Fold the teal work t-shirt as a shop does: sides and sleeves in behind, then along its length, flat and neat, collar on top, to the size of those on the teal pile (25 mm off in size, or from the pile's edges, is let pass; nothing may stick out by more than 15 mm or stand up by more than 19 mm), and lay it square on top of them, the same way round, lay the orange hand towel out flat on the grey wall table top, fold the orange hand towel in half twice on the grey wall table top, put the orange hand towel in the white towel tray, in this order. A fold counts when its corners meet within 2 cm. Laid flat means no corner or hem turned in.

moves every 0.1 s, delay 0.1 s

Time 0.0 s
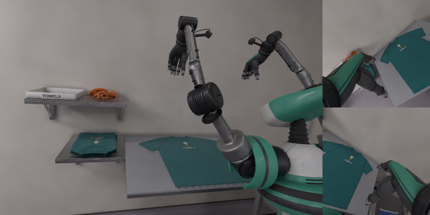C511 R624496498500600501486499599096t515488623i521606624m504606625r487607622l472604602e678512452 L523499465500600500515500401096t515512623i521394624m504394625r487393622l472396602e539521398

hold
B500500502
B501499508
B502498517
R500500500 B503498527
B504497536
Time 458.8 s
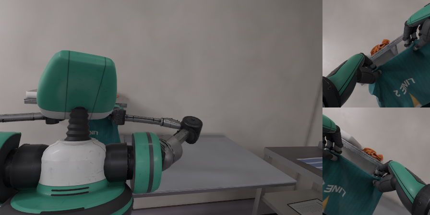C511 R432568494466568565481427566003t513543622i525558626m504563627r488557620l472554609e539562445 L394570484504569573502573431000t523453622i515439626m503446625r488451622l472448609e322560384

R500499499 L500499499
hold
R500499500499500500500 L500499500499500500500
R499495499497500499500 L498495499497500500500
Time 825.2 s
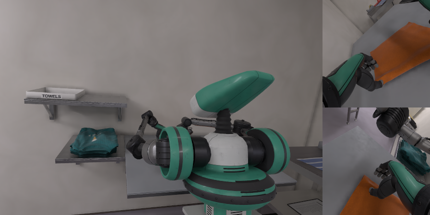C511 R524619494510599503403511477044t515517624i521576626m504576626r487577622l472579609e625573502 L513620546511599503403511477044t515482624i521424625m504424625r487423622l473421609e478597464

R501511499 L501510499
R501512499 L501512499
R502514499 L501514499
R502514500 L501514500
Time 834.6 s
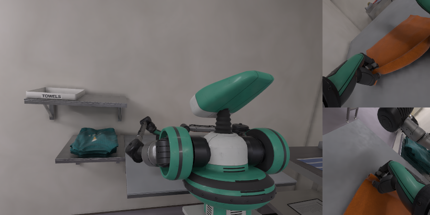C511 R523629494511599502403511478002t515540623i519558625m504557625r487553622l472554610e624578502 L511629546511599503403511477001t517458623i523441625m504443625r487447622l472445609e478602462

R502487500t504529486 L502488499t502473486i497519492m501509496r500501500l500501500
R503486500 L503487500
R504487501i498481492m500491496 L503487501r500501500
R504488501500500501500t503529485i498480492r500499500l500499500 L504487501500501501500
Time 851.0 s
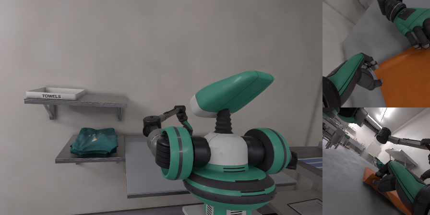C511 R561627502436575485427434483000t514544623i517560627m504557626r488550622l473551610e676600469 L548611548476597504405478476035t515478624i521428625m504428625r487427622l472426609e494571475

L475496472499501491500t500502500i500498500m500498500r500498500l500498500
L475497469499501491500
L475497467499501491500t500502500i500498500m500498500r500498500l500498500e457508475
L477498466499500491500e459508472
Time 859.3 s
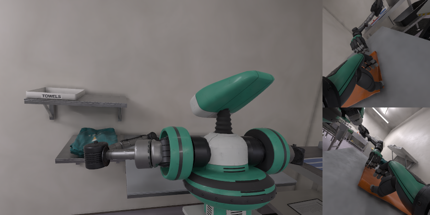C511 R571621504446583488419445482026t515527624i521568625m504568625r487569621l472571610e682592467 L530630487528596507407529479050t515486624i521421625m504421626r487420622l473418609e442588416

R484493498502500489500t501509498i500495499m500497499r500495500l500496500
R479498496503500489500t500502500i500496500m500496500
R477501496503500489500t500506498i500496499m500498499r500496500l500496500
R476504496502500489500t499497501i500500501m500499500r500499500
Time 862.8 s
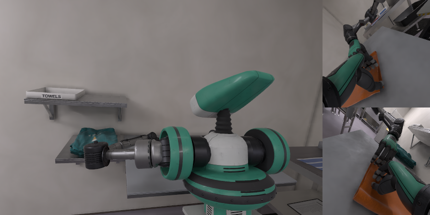C511 R554630502480598496404480479008t515536623i521559625m504559625r487557621l472559610e665594485 L530630487528596507407529479050t515486624i521421625m504421626r487420622l473418609e442588416

Rt500502499
Rt500499500i500501500
R499501500t500497501l500499500 L500501500
R500501500t500496502i500502501m500501501 Lt500504500
hold
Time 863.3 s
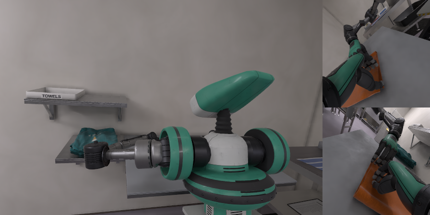C511 R554630502480598496404480479004t516539622i521557624m504558624r488555621l472557610e665594485 L530630487528596507407529479050t515485625i521421625m504421626r487420622l473418609e442588416

R501501500r500499500 Lt500504499
R502501500m500499500l500499500
R502501501r500498500
R502501501t499497501 Lt500503500
R502502501 Lt500502500
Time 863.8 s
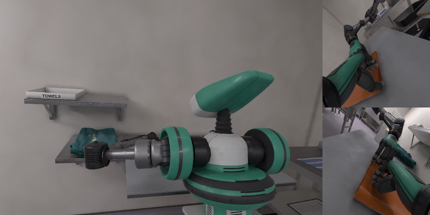C511 R555630502480598496404480479005t516539623i521559625m504558625r488554621l472556610e665594484 L530630487529596507407529479051t515486624i521421625m504421626r487420622l473418609e442588416

R502501500
R502501500 L500502500
hold
Rt500496501 Lt500502501
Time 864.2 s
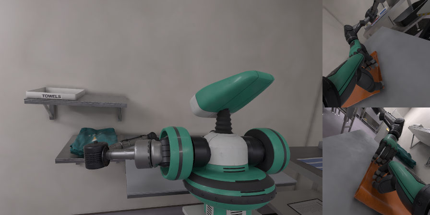C511 R555630502480598496404480479004t515539623i521559625m504558625r488553621l472556610e665594484 L530630487529596507407529479051t515486624i521421625m504421626r487420622l473418609e442588416

L500501500
Lt500502501
hold
R501500501 L500501500t500502500
R501499501 L500499500
R501496501 L500497500
R500494500 L500494500
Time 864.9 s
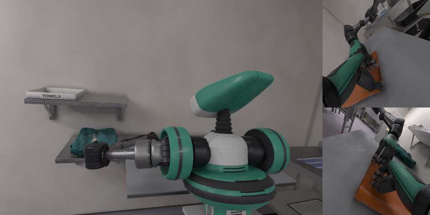C511 R555630502480598496404480479005t516538623i521559625m504558625r488553621l472556610e666594484 L530630487528596507407529479050t515486625i521421625m504421626r487420622l473418609e442588416

R500491500 L499491500t501501500
R501489500t500496500i500502500m500503500r500508500l500505499 L499489500t500499500
R502488500t500497500 L498489500
R502489501i500502500r500507500l500506500 L498489500
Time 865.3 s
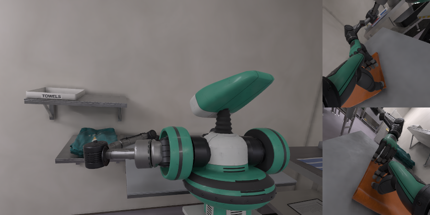C511 R556626502480598496404480479010t515534624i521559625m504559625r488557621l472558609e666593484 L530626487529596507407530479051t515487625i521421625m504421626r487420622l473418609e442587416

R503489502499502500500l500505500 L497489500499498500500
R504489502499504500500t500497500i500503500m500503500r500503500l500505500 L496490501498496501500i500499500l500499500
R506489503498507499500 L494490503498494501500
R508490504498509498500t500497500i500503500m500503500r500503500l500504500 L493490505497492501500m500499500r500499500
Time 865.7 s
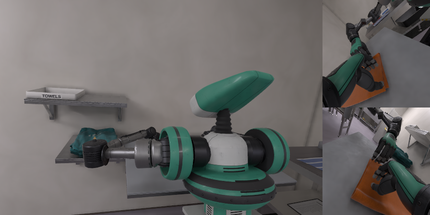C511 R557622503480598496404480483015t515532624i521562625m504562625r488562621l472564609e667591484 L528622487528596506407528475051t515486625i521421625m504421626r487420622l473418609e442586415

R509490505497512498500t500497500i500503500m500503500r500503500l500504500 L492490507497489501500
R509490505497514498500t500496500i500504500m500504500r500504500l500504500 L492491508496487502500t500501500i500499500l500499500
R510491506497515498500t500495500i500504500m500504500r500505500l500504500 L492492508496486502500m500499500r500499500
R510491507497516498500r500503500 L492492508496486502500i500499500r500499500l500499500
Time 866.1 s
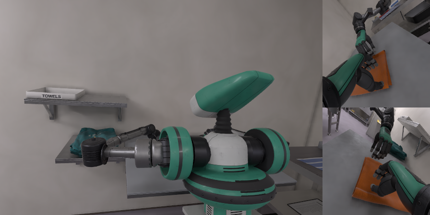C511 R561618505482598495402482500024t515528624i521566625m504566625r487566621l472569609e670588482 L525618490525597506412525459052t515487625i521420625m504420626r487419622l473417609e441583413

R509492507497517499500t500496500i500504500m500504500r500504500l500504500 L493493509496485501500t500501500i500499500
R508492506497516499500 L494493510496485501500t500501500i500499500m500499500r500498500l500499500
R506494506497515498500t500496500i500505500m500505500r500504500l500504500 L495494510496486501500i500499500r500499500
R505494506497514498500r500503500 L497494509497487500500t500502500i500498500m500498500r500498500l500499500
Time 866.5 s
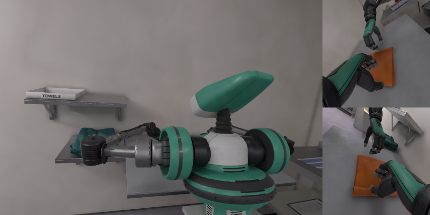C511 R564615507482598494404484523032t515524624i521570625m504570625r487571621l472573609e674585479 L522616493522597505422521441054t515488625i521419625m504419626r487418622l472416609e441582413

R503495506498514499500t500496500i500504500m500504500r500504500l501504500 L498495509497487500500l500499500
R502495507498514499500r500503500 L499495509497487500500t500502500i500498500m500498500r500498500l500498500
R502496508498514499500t500496500i500503500m500503500r500503500l500504500e502494500 L499496510497487500500l500499500
R502496508497514499500i500503500m500503500r500503500 L499496511497486500500t500502500i500498500m500498500r500498500l500498500
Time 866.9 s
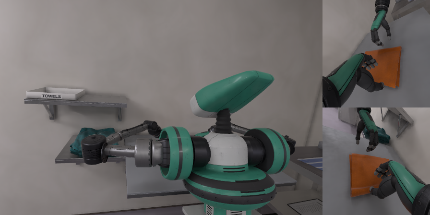C511 R565613510483598494410487542040t515520624i521575625m504575625r487575621l473577609e675584478 L521614497522598504434518427058t515489625i521417625m504417626r487416622l472414609e441581414

R502496509498515500500t500496500i500503500m500503500r500503500l500503500 L499496511497486500500l500499500
R501496509498515500500i500503500r500503500l500503500 L499496511497486500500t500502500i500498500m500498500r500498500l500499500
R501496509498515499500t500497500m500502500r500503500 L500496511497486500500
R501496509498514499500t500497500i500503500m500503500r500503500l500503500 L500497511498486500500t500502500l500499500e502498510
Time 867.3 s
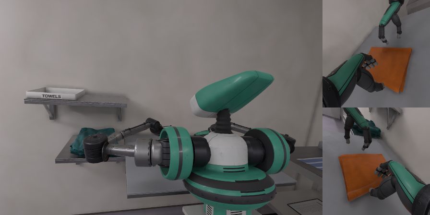C511 R566611514482598494421489560048t515516624i521578625m504578625r487579621l472581609e675582478 L520612502521598504450514414061t515491625i521415625m504415626r487414622l472412609e442581417

R500497509498514499500 L500498511498487500500m500499500e502497510
R500498509498514500500t500497500i500502500m500502500r500502500l500502500 L500498511498487500500
R499499509498513500500i500502500m500502500r500502500l500502500 L500498511497488500500
R499500508498512500500t501498500i500502500m500502500r500502500l500502500 L500498510497489500500
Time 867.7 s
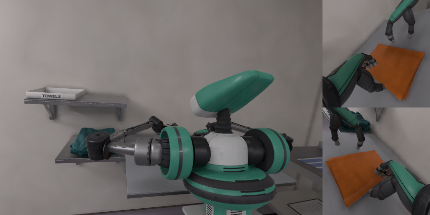C511 R566610518481598495435491575053t514513624i521581625m504581625r487581621l472583609e673582481 L520612506520598505467511406063t515493625i521414625m504414626r487414622l472411609e442581422

R498500507498512499500 L501499510498489500500
R498500507499512499500t500498500i500502500m500502500r500502500l500502500 L501500510498489500500
R497500506499511499500 L502501510499490500500
R497501506499510500500t500498500i500502500m500502500r500502500 L502501510499490500500
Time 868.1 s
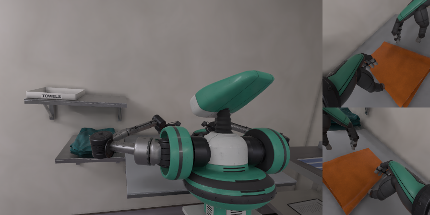C511 R565610521481598496448493585057t515511624i521583625m504583625r487583621l472586609e670582483 L520611511520598504482508402063t515493625i521414625m504414626r487414622l472411609e444582427

R496502506499510500500l500501500 L503502510499491500500
R495503506499511500500t500498500i500502500m500502500r500502500 L503502510499491500500
R494504506500510500500 L503503510499491500500
R494504506500510500500l500501500 L504504510499491499500
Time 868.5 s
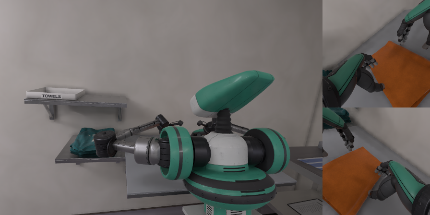C511 R563611524480598497461495592061t515509624i521585625m504585625r487585621l472587609e666583486 L521612515520598505495506400063t515493625i521414625m504414626r487414622l472411609e446583433

R494504505500509500500l501500500 L505504509499492499500
R494504504500509500500t500499500i500501500m500501500r500501500l500501500 L505504509499492500500
R494504504500507500500 L504504508499494500500
R495504503500506500500e492498506 L503504506500495500500
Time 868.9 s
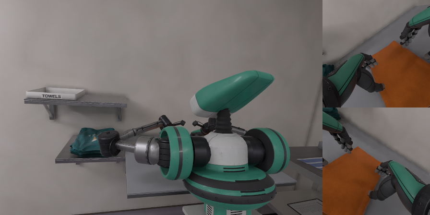C511 R561613526479598499474495596063t515508624i521586625m504586625r487586621l472588609e661584489 L523614519520598506507505400063t515493625i521414625m504414626r487414622l472411609e449584438

R497502502 L502503504500497500500
R498501501500502500500 L502501502500498500500
R499500500
hold
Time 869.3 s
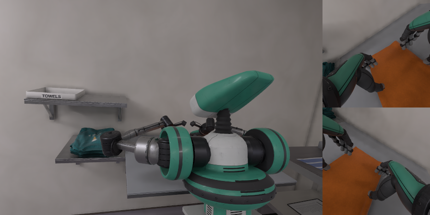C511 R559614527479598500478495597064t515508624i521586625m504586625r487587621l472589609e659584491 L524615521520598506511504401063t515493625i521414625m504414626r487414622l472411609e451585441

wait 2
R500502500 L500502500
R500506500t500501500i500499500m500499500r500499500l500499500 L499506500t500499500i500501500m500501500r500501500l500501500
R499511500 L499511500t501497500i500503500
R498515501t500502500i500498500m500498500r500498500l500498500 L499515500t500499500i500502500m500502500r500502500l500502500
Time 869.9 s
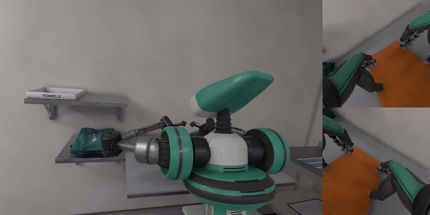C511 R559615527479598500478495597063t515508624i521586625m504586625r487587621l472588609e659584491 L524616521520598507511505401063t515493625i521414625m504414626r487414622l472412609e451585441

R498518501t500505500i500497500m500499500 L499518500t500498500i500502500e499504497
R498520500501501499500t500502500m500498500r500498500l500498500 L499520500501499500500t500493499i500504500m500503499r500502500l500502500e499504496
R498519500t500505500i500497500r500498500 L499519500t500499500i500501500m500501500
R498518500t500500501i500499500m500498500 L499517500t500495500i500503500m500502500
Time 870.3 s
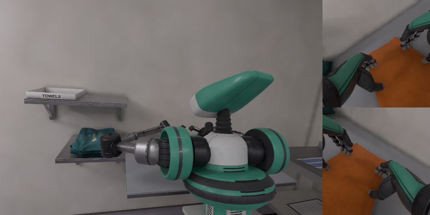C511 R559622527479598500478495598058t515511624i521583625m504584625r487585621l472586609e658587491 L523623521519598507511505401058t515489625i521418625m504416625r487416622l473414609e450587439

R499514500 L499514500t500502500i500499500
R499509500 L500508501t500501500m500501500
L500504500
hold
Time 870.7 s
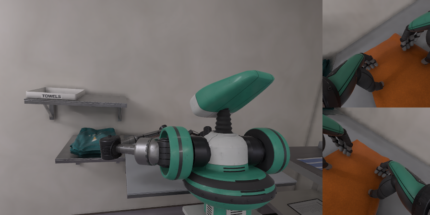C511 R558628527480598501479495598056t515511625i521582625m504583625r487583621l472585609e658590490 L523629521519598507511505401055t515488624i521419625m504418625r487417622l473415609e450589438

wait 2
R500500500
L500500500
R500502501 L500501500
R500504502 L499503501
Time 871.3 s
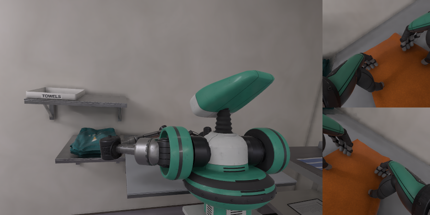C511 R558628527480598501479495598056t515511625i521582625m504583625r487583621l472585609e658590490 L523629521519598507512505401056t515489624i521418625m504418625r487417622l473415609e450589438

R500505501 L500504501
R499504501t500500499 L501504501
R499504500t500499499i500499500r500498500l500498500 L501504500
Rt500505499i500496500m500498500r500493500l500493500 L500504500
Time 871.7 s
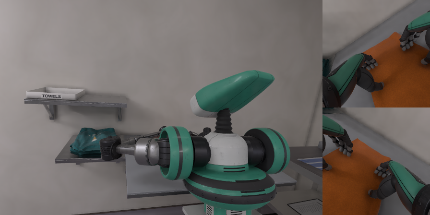C511 R558630528480598501479494598057t515511624i521582625m504582625r487583621l472585609e658590490 L523631521519598508511505401056t515489624i521418625m504418625r487417622l473415609e451590438

Rt501507500i500495500 L500504500
Rt500505500i500497500r500494500l500495500
R500504500i500498500m500498500r500495500l500497500 L501503500r500501500
Rl500497500
Rr500496500
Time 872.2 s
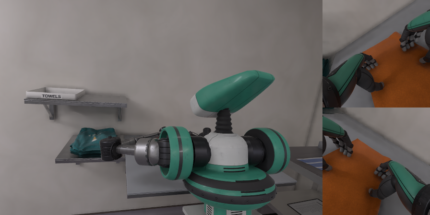C511 R557630528480598501479494598050t515514624i521578625m504579624r487576621l472577609e657591490 L523631521519598508511506401056t515489624i521418625m504418625r487417622l473415609e451590438

Rt500501500m500499501 L500504500t501500500m500499500r501501500
Rl500499500
hold
Ri500499500r500497500l500499500
Lr500500499
Lt501500500
Rl501499500
hold
Rr500499500
R500505499i500501500r500502500l500503500 Lr499501501
Rt500503500m500499500r500505500l500506500 L501503500499500500500t501497500i500501500m500501500r499505501l500505500
R500504500r500505500 Lt501491500i500504500m500502500r500506501l500506500
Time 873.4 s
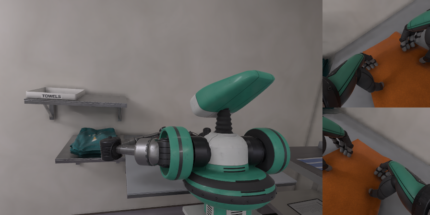C511 R557630528480598502479494597049t515514624i521577625m504578625r488574622l473574609e657591490 L523632521519598508511505401056t515489624i521418625m504418625r488417621l473415609e451591438

Rm501500500r500502500l500501500 L500504501t501486499i500507500m500504500r500506500
Rt500506500i500497500m500499500r500496500l500496500 L500504501t501486499i500508500m500504500r500505500l500503500
Rt500508500l500495500 Lt500491499m500504500r500505500l500504500
Ri500497500m500498500 Lt499497500i500504500m500504500r500507500l500506500
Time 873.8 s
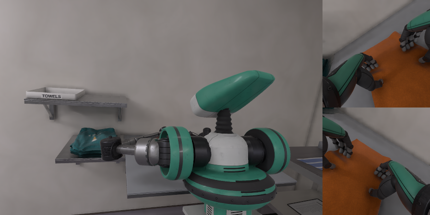C511 R557630528480598501479494598047t515516624i521577625m504578625r488576621l473578609e657591490 L523632521519598507511505401040t516478624i521424625m504421625r487422622l473421609e451591439

Rt500510499i500495500m500497500r500496500l500497500 Lt499501500i500501500r500505500l500504500
R501505499t500510498i500494499m500496500r500496500l500497500 L500504499t499504501i500498500m500501500r500501500l500499500
Rt500506499i500496500r500496500l500497500 Lt499508501i500496500m500498500r500496500l500495500
Rt500502500m500497500r500495500l500497500 Lt499509501i500495500r500495500l500494500
